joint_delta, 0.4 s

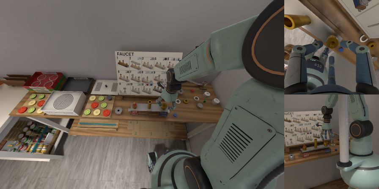R joints -2 9 131 0 33 91, 337 13 122, -1 0 -100, 1 -100 0, 53, tips 0 -34 146, 30 17 147, -30 17 147. Torso joints 289. Base. Camera 43 202 689, 56 -7 -83, -12 -99 0

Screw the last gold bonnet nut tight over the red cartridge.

R530354555503589201501t500500499i500500500m500500500 B500500500
